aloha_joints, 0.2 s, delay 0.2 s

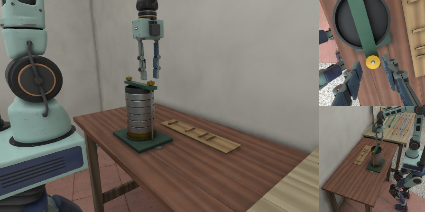R joints -2 0 5 113 0 67 -82, 399 41 291, 1 0 -100, 100 -3 1, 42. Torso joints 320. Base. Camera -24 -561 373, 59 76 -27, 79 -62 -2
[-0.027, -0.004, 0.084, 1.970, 0.000, 1.167, -1.431, 0.30, 0.320, 0.000, 0.000, 0.000]

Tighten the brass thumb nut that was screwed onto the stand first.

[-0.057, -0.030, 0.110, 1.808, -0.003, 1.359, -1.479, 0.30, 0.320, 0.000, 0.000, 0.000]
